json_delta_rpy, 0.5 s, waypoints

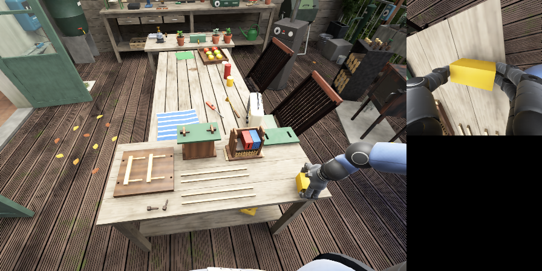R 506 -567 44, 29 -9 -95, -91 27 -30, 92, tips 0 -59 177, 15 55 178, -15 55 178. Base. Camera 133 -19 862, 68 -7 -73, -11 -99 -1

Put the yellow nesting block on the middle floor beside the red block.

{"arm": {"position": {"x": 34.3, "y": 72.3, "z": 62.2}, "rotation": {"roll": -4.7, "pitch": -1.4, "yaw": 5.0}, "grip": 0.45, "thumb": {"thumb_x": 0.0, "thumb_y": 20.8, "thumb_z": -0.9}, "index": {"index_x": 0.0, "index_y": -17.8, "index_z": -0.7}, "middle": {"middle_x": 0.0, "middle_y": -18.4, "middle_z": -0.9}}, "base": {"forward": 0.1, "left": 0.0, "turn_left": 0.0}}
